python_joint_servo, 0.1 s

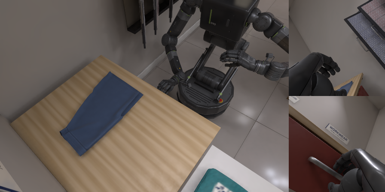R joints 35 18 -66 75 -88 -62 121, 599 -71 59, 94 0 -35, 35 0 94, 31, tips 15 24 124, 21 70 125, 4 69 125, -13 70 122, -27 73 109. L joints 34 73 -17 116 158 -46 -72, 417 186 377, 20 -80 -57, -14 56 -82, 43, tips 15 -18 124, 21 -76 126, 4 -76 125, -13 -76 122, -28 -79 110. Torso joints 181. Base. Camera 1212 370 1110, -41 -41 -81, -64 77 -6
right.servo_j([0.608, 0.315, -1.154, 1.316, -1.542, -1.090, 2.105])
right.gripper.move(0.031)
right.move_thumb(0.015, 0.024, 0.124)
right.move_index(0.021, 0.070, 0.125)
right.move_middle(0.004, 0.069, 0.125)
right.move_ring(-0.013, 0.070, 0.122)
right.move_little(-0.027, 0.073, 0.109)
left.servo_j([0.587, 1.276, -0.289, 2.029, 2.765, -0.808, -1.256])
left.gripper.move(0.043)
left.move_thumb(0.015, -0.018, 0.124)
left.move_index(0.021, -0.076, 0.126)
left.move_middle(0.004, -0.076, 0.125)
left.move_ring(-0.013, -0.076, 0.122)
left.move_little(-0.028, -0.079, 0.110)
torso.move(0.181)
base.move(0.000, 0.000, 0.000)

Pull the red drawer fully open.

right.gripper.move(0.023)
right.move_thumb(0.015, 0.028, 0.124)
right.move_index(0.021, 0.066, 0.125)
right.move_middle(0.004, 0.064, 0.125)
right.move_ring(-0.013, 0.065, 0.122)
right.move_little(-0.027, 0.069, 0.109)
left.servo_j([0.586, 1.276, -0.288, 2.030, 2.765, -0.808, -1.257])
left.gripper.move(0.044)
left.move_thumb(0.015, -0.017, 0.124)
